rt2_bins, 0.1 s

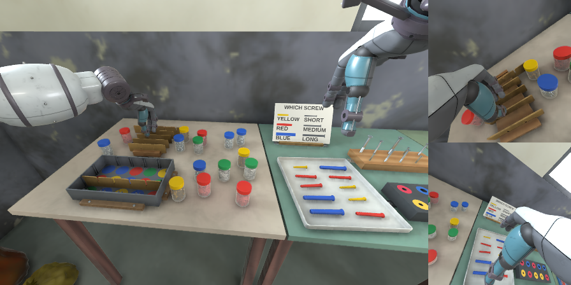R 669 -116 306, 0 0 -100, 100 0 0, 119, tips 21 -14 152, 30 130 154, 6 130 155. L 783 507 88, -2 0 -100, -98 -22 2, 19, tips 22 -38 153, 34 -77 155, 9 -78 155. Camera 261 29 451, 79 27 -55, 32 -95 0

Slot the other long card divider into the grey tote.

0 128 128 128 128 128 128 0 128 128 128 128 128 128 128 128 128 145 132 128 127 128 129 214 128 128 128 128 128 128 128 128 128
